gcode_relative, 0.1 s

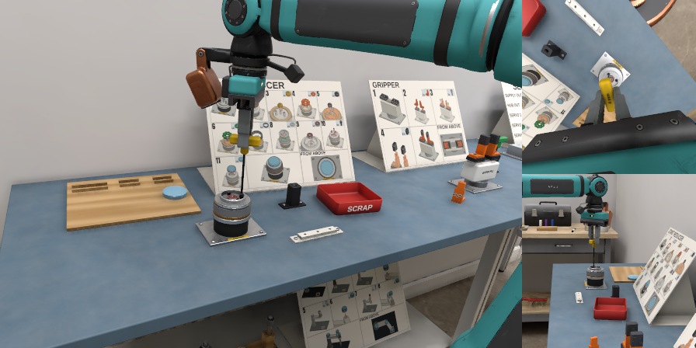R 476 136 1051, 0 0 -100, -75 66 0, 17. Camera -116 491 1258, 77 -52 -37, -53 -84 8

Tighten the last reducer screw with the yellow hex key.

G91 G1 X0.0 Y0.0 Z0.0 A0.0 B0.0 C11.2 S8.6
